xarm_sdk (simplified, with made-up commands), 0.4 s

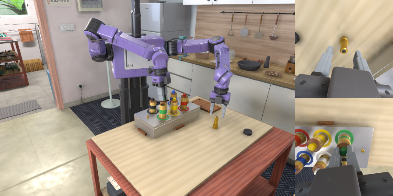R 487 36 204, 12 8 -99, 56 -83 0, 16. L 559 321 106, 0 0 -100, -67 -75 0, 48. Base. Camera 1371 -284 634, -88 23 -42, 26 97 -1
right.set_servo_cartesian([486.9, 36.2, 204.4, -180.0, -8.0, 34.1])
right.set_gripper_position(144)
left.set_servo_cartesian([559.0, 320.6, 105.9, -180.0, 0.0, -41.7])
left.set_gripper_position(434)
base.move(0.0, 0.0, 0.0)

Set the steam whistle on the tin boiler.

right.set_servo_cartesian([486.1, 36.3, 191.5, -180.0, -8.0, 34.1])
right.set_gripper_position(0)
left.set_servo_cartesian([558.3, 320.7, 73.2, -180.0, 0.0, -41.7])
